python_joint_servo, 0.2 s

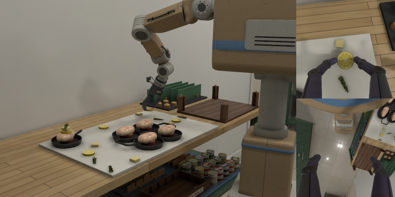R joints 158 -16 -116 79 -47 72 108, 282 29 536, 0 0 -100, 0 100 0, 126, tips 0 -74 146, 0 74 147. L joints -2 77 -41 96 -38 -43 -111, 236 623 63, 16 43 -89, 94 -34 0, 41, tips 0 29 146, 0 -29 146. Torso joints 704. Base. Camera -1359 -126 544, 88 42 -24, 43 -90 0
right.servo_j([2.765, -0.271, -2.022, 1.379, -0.826, 1.262, 1.894])
right.gripper.move(0.126)
right.move_thumb(0.000, -0.074, 0.146)
right.move_index(0.000, 0.074, 0.147)
left.servo_j([-0.037, 1.349, -0.709, 1.675, -0.666, -0.749, -1.934])
left.gripper.move(0.041)
left.move_thumb(0.000, 0.029, 0.146)
left.move_index(0.000, -0.029, 0.146)
torso.move(0.704)
base.move(0.000, 0.000, 0.000)

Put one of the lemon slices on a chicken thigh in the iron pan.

right.servo_j([2.765, -0.272, -2.023, 1.377, -0.825, 1.262, 1.893])
left.servo_j([-0.134, 1.425, -0.716, 1.857, -0.760, -0.832, -1.592])
left.gripper.move(0.027)
left.move_thumb(0.000, 0.025, 0.145)
left.move_index(0.000, -0.024, 0.145)
